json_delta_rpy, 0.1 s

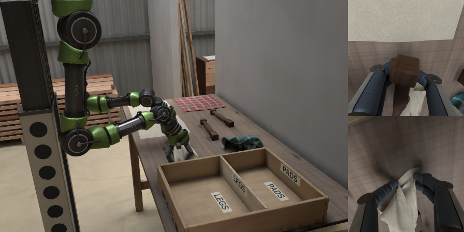R 415 -160 17, 0 0 -100, -98 18 0, 31, tips 0 -25 145, 12 22 146, -12 23 146. L 455 119 25, 17 -2 -98, 98 -11 18, 0, tips 0 -1 140, 12 -3 144, -12 -3 144. Base. Camera 100 -1339 685, 23 91 -35, 96 -26 -4

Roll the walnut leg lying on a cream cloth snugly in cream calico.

{"right": {"grip": 0.26, "index": {"index_x": 0.0, "index_y": 1.1, "index_z": 0.0}}, "left": {"position": {"x": 0.2, "y": 2.2, "z": 0.2}}}
